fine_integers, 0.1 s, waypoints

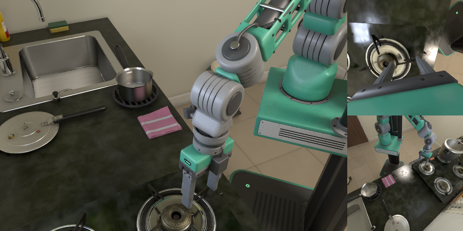R 260 489 141, 4 9 -100, -47 -88 -10, 70. Camera 162 921 736, 27 -72 -64, -94 -35 0
25952,48944,14147,-29550,7436,-289,7038

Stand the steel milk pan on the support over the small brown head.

30436,43173,16844,-29444,7433,-430,7038
